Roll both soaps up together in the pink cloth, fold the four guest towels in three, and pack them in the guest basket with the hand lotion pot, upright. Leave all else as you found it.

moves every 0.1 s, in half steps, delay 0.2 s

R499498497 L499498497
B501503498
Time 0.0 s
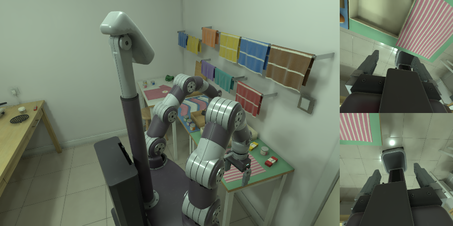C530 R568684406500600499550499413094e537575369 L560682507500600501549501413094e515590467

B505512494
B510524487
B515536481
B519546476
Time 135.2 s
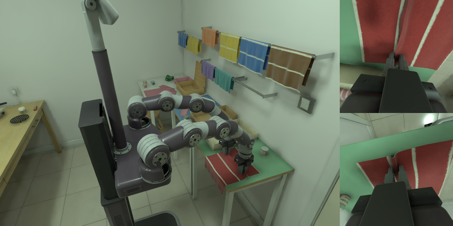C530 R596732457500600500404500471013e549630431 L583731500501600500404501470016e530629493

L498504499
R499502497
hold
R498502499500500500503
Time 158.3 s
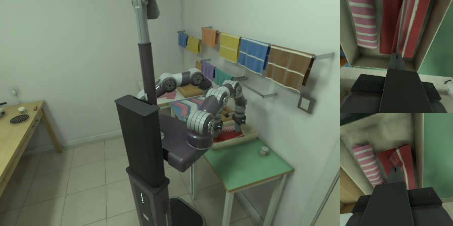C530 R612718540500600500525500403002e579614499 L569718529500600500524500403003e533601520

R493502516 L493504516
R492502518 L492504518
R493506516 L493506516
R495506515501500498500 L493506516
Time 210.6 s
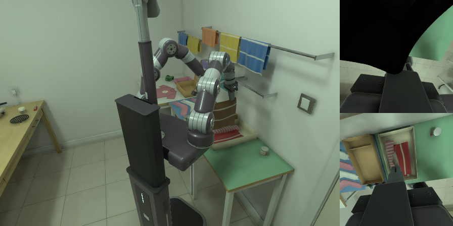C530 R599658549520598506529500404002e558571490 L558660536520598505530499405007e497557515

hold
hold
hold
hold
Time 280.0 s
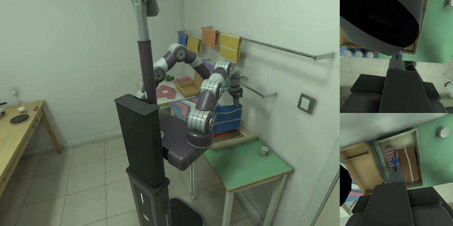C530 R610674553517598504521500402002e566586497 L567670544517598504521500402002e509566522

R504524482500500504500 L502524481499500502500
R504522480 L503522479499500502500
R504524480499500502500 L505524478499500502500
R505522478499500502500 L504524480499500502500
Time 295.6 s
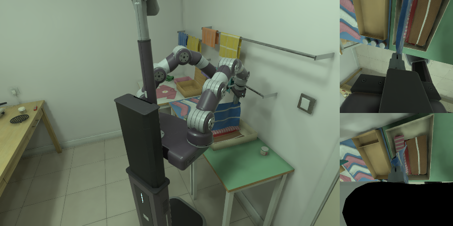C530 R607668555496597524524524406002e571581492 L565665544494597524523524406002e514568516

hold
hold
hold
hold
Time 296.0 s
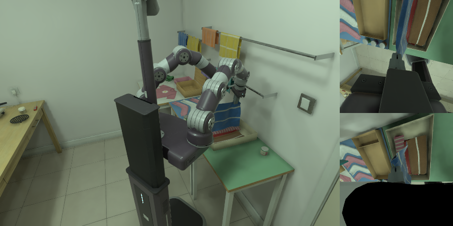C530 R607668555496597524524524406002e571581492 L565665544494597524523524406002e514568516

hold
hold
hold
hold
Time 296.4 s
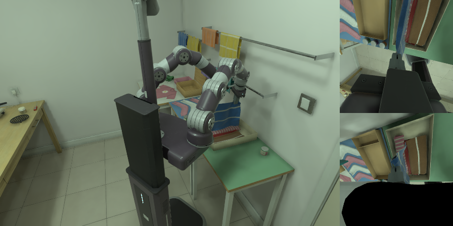C530 R607668554496597524524524406002e571581492 L565665544494597524523524406002e514568516

hold
hold
hold
hold
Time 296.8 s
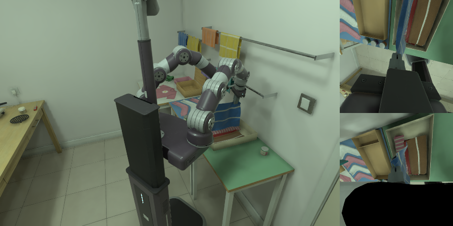C530 R607668554496597524524524406002e571581492 L565665544494597524523524406002e514568516

hold
hold
hold
hold
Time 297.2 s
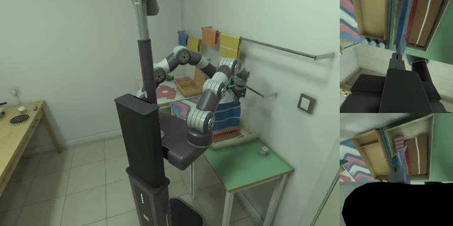C530 R607668554496597524524524406002e571581492 L565665544494597524523524406002e514568516

R497496503503500499500 L497498503
R495494507 L495498507500498500500
R493494510502500496500 L491496511
R494494515 L489494515
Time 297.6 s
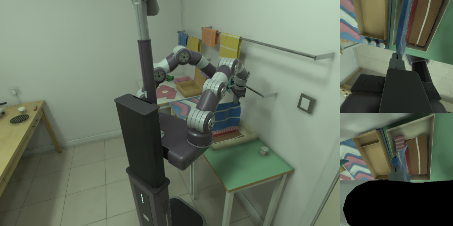C530 R607668555496597524524525406002e571580491 L565665544494597524523524406002e514568516

R493492516502502496500 L491494516
R492494518502502495500 L491496516
R490494518502502495500 L490498518
R491496516502502495500 L490498518
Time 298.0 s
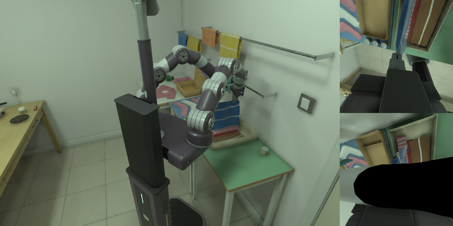C530 R606667558499597525524525406002e570581493 L563664547494597523524524406002e513568517

R493496516 L491498516
R493496516500500496500 L491498516500500500500
R494498515500500496500 L492500514498500499500
R493500512500502496500 L493500512
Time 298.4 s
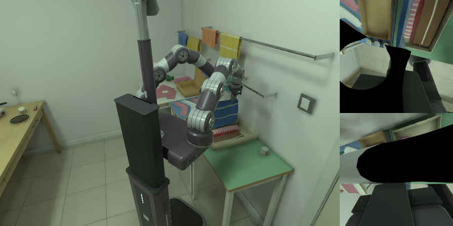C530 R605666563503597526524524406002e568581495 L562664552494597523524524406002e512567519

R494498508500502496500 L492498508
R496496505 L494498504
L497498503499500502500
hold
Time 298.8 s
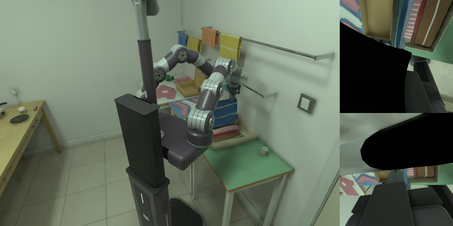C530 R604666565505597525524523406002e566582496 L561664554494597522524523406002e511567521

hold
hold
R498498499
hold
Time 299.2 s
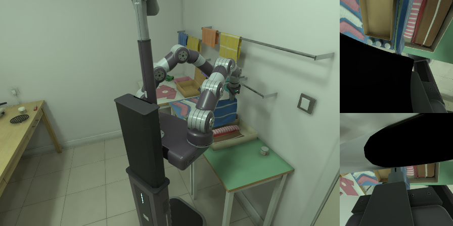C530 R604666565505597525524523406002e566582496 L561664554493597522524523406002e512568521

hold
hold
hold
hold
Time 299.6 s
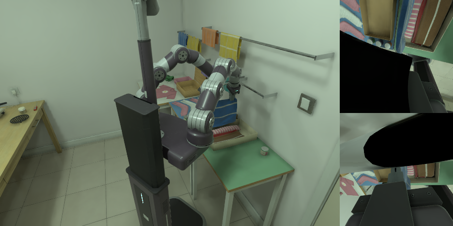C530 R604666565505597525524523406002e566582496 L561664554493597522524523406002e512568521

hold
hold
R499502497 L497502497
R500508496498500499500 L498506495498500499500
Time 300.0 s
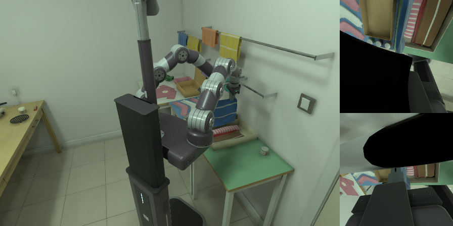C530 R604666565505597525524523406002e566582496 L561664554493597522524523406002e512568521

R499514493 L498512490
R500516491498498499500 L499516488498500499500
R501516487496498498500 L499516487499500497500
R502516486 L500516485496500498500
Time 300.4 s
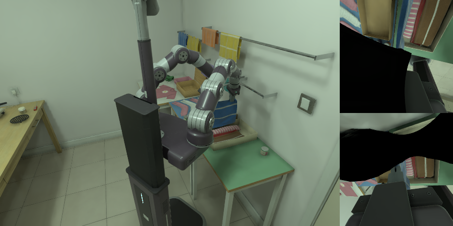C530 R604669564505597524524522405002e567583497 L561666553493598521524522405002e512568521

R501514483498500499500 L501514483
R502512481498500499500 L501514483498500499500
R504512482496500498500 L502512481498500499500
R504512482 L503510479496500498500
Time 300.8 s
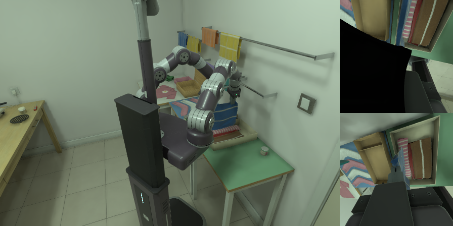C530 R605673561506597522524520405002e567583496 L561670550495598519524520405002e514570520

R504512480496500498500 L503510479
R505508478 L503510479496500498500
R505506478498500499500 L503508479
R505506478498500499500 L503506477497500501500
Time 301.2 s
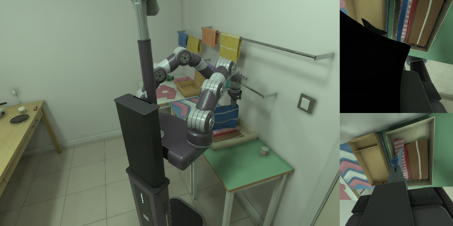C530 R605675557506598520525518405002e568584496 L562672546495598517524518405002e515571519

R505506478496500498500 L503506477497500501500
R505504478 L505504478496500498500
R505504478498500499500 L505504478
R503504477497500501500 L503504477498500499500
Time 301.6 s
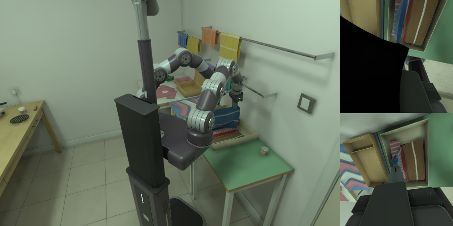C530 R607677552507598518525516404002e569582494 L564674541496599515524516404002e516572518

R503504477 L503504477
R505504478496500498500 L503504479498500499500
R505504478 L503506479
R505504478 L503506477498500499500
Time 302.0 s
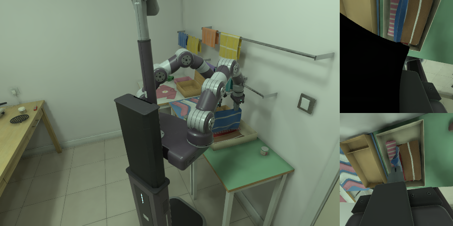C530 R608678548506598517525515404002e570582493 L565675537496599514524515404002e517572516

R504506480 L505506478
R506506481498500499500 L504506480497500501500
R507506479 L504506480
R504506480 L504506480498500499500
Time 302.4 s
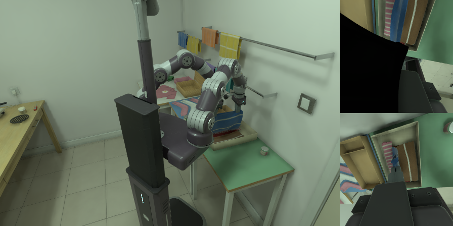C530 R610680544507599516525513404002e571581491 L567677533496599513524514404002e518573514

R504504482 L502506481
R503504484 L501504483
R503502488498500499500 L501502487
R501502492 L500502491
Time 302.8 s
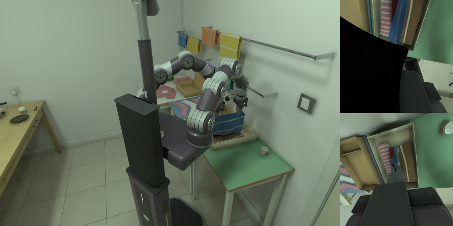C530 R611681540507599515525513404002e572580489 L568679528496599512524513404002e520575512

R500500496 L498500495498500499500
hold
hold
hold
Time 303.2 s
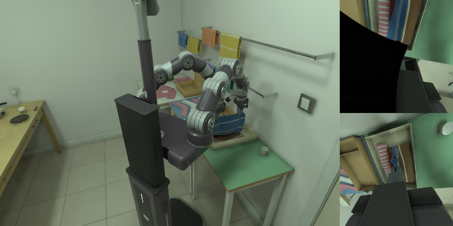C530 R612682538507599514525512404002e572580489 L569679527497599511524512404002e520575512

hold
hold
hold
hold
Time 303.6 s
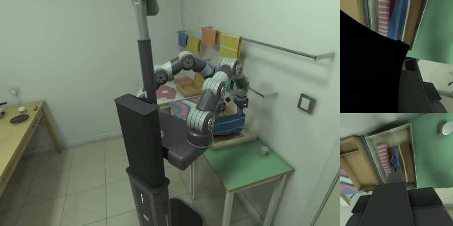C530 R611682538507599514525512404002e572580489 L569679527497599511524512404002e520575512

hold
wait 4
R498498499500498500500 L498498495500496500500
R499500497500496500500 L500498489500492500500
R500502496500492500500 L503498484499490502500
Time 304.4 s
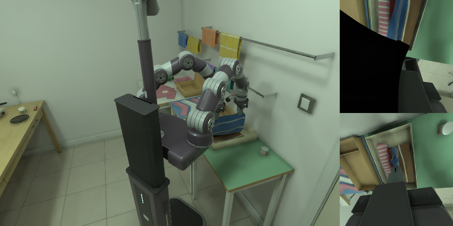C530 R611682538507599514525512404002e572580489 L569679527497599511525512404002e520575512

R501504494500488500500 L503500477499490502500
R502506490497488501500 L504502476500490500500
R503508488497492501500 L504504476498490499500
R504510486497496501500 L505508478
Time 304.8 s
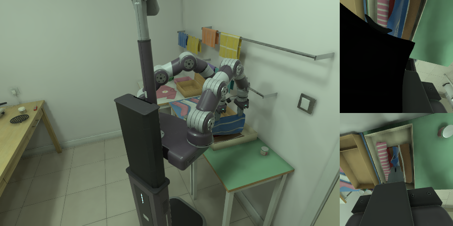C530 R612683538506599514532512406002e573581489 L570679523495599511531512406002e521576510

R503512484498498499500 L504512480496498498500
R504514482496500498500 L503516484496500498500
R505514483496502498500 L502518486496502498500
R505516485496504498500 L502520490496504498500
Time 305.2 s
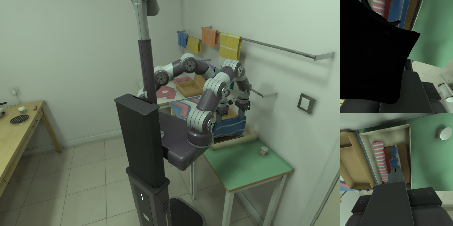C530 R613686534504599512534510407002e575582488 L572682519496599509535510407002e523577508

R506516485496504498500 L503520493495504498500
R506516487496504498500 L502522495495504498500
R505516489496504498500 L500522496497506497500
R502516490495504498500 L500522496497506497500
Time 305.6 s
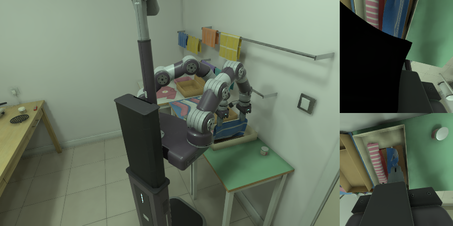C530 R615689531505599510532507405002e576584488 L573686517497600506533507406002e525580508

R502516490496506498500 L501522498496504498500
R504518491496506498500 L500524500496504498500
R505518493496506500500 L502524501497506497500
R505516493496504498500 L502522501497506497500
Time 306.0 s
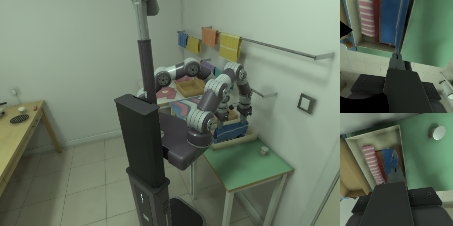C530 R616693529506600506528504404002e577586489 L574691517498600504529505404002e526583509

R503516493496504498500 L500522500497504497500
R501514494496504498500 L499520502496504498500
R502512496498504499500 L499516502496504498500
R501510498498504499500 L499512502496504498500
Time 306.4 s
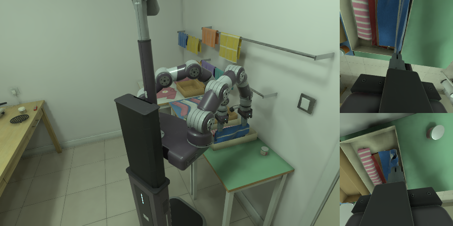C530 R617698527507600503525501403002e579590490 L574697517500600502526502403002e528587510

R498506499 L499508502
hold
hold
hold
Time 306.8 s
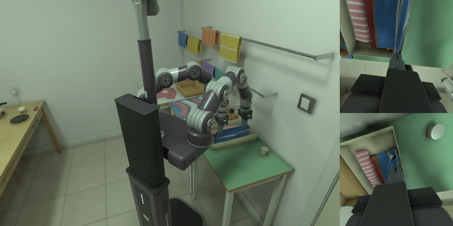C530 R618700527507600502523500403002e580592491 L575700517501600500523500403002e529589511

R498498499
hold
L496498500
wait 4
R499500502 L498504499501500498500
R498502504500498500500 L500508500501498498500
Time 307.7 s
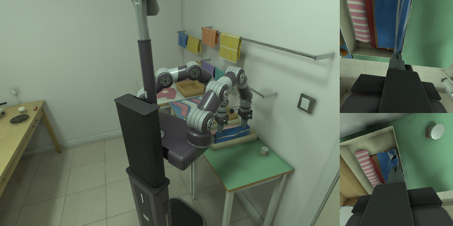C530 R617700527507600502523500403002e580592491 L575699517501600500523500403002e529589511

R499506508500494500500 L499514502500496496500
R499510513500494500500 L500518504500496496500
R495514515 L498518510
R495514517500498500500 L494516513500498500500
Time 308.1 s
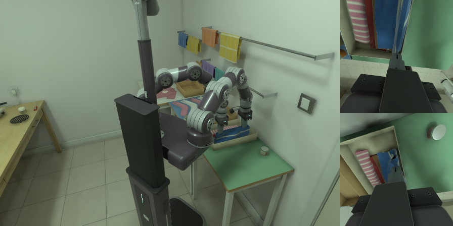C530 R618701528507600502525500403002e580593491 L575701517503600501525500403002e529590511

R493514516 L493512516
R493512516 L493510516
R493512516 L493510516
R493512516 L492510518
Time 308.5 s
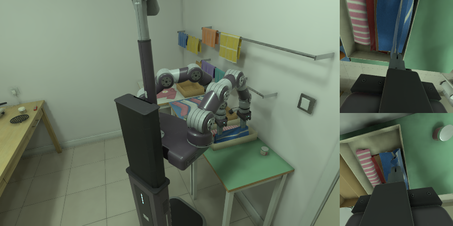C530 R617705532506600502526500404002e580598494 L575705521503600501526500404002e530593513

R493514516 L492512518
R493512516501502498500 L492512518500502500500
R494514515500504500500 L492512518
R494512515 L492510518501502498500
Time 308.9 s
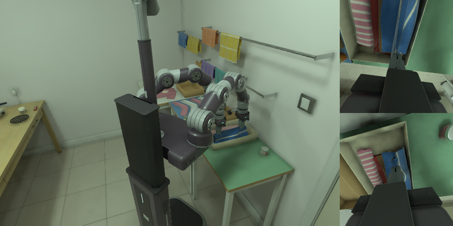C530 R616707535506600502526500404002e579602496 L574708524503600501526500404002e530595515

R492514514 L492512518
R494514515500502500500 L490512518500502500500
R494514515 L491514516499502502500
R494514515 L493514516
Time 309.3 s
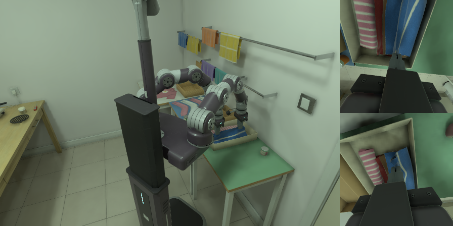C530 R615711539506600501525500403002e579606498 L573711528504600501525500403002e531597518

R494514515502502501500 L493514516
R492514514501502503500 L493514516499502502500
R494514515 L493514516
R494514515499500502500 L491514516
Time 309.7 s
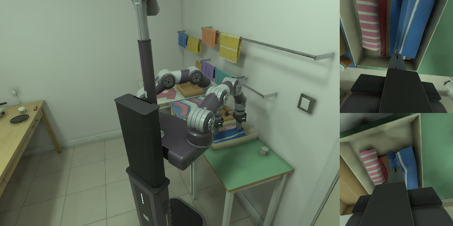C530 R614715542505600501523500403002e578612500 L571714532503600500524500403002e531600521

R492514514 L493514516502502501500
R494512515500502500500 L493514516
R494514513500502500500 L494516515
R493514510501502503500 L494514513500502500500
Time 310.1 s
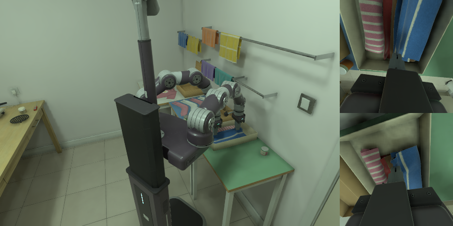C530 R613718545503600500523500403002e578616501 L570717535502600500522500403002e531603523

R493512510 L494514513
R496510509 L495512511
R498508505 L495510507
R497506503 L497506503
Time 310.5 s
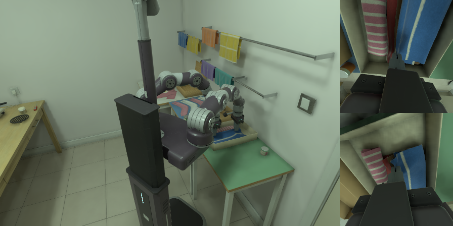C530 R612721548502600501521500402002e577622502 L569721539501600500521500402002e531606525

L497502501
hold
hold
hold
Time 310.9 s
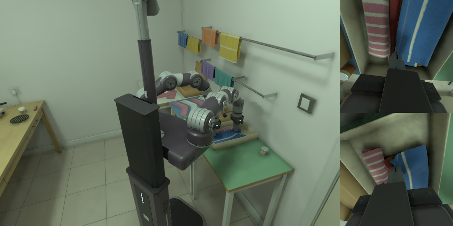C530 R612723549502600501521500402002e577624503 L569723540501600501521500402002e532607526

R498498499498500499510 L496500498500500500510
R497500501498500499512 L498500499500500500512
hold
R496498500 L497498501
R497494501 L497496501
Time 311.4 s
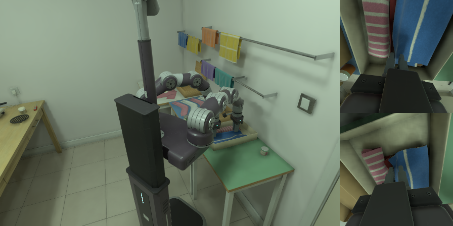C530 R612723549502600500521499402014e577625503 L569723540501600501521500402014e532608526

R497494503 L497494501
R496492505 L497492501
R495490507 L497492503
R494488508 L496490505
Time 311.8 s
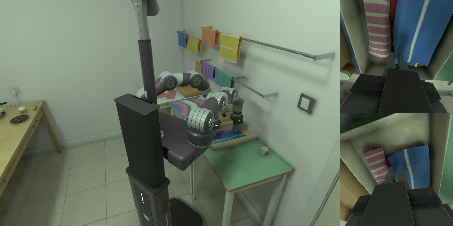C530 R612723550502600500521499402014e576625503 L569723540501600501521500402014e531607526

R494488508 L496488505
R494486508 L497486503
R494482508500500500506 L498484504500500500506
R495476507 L498478504
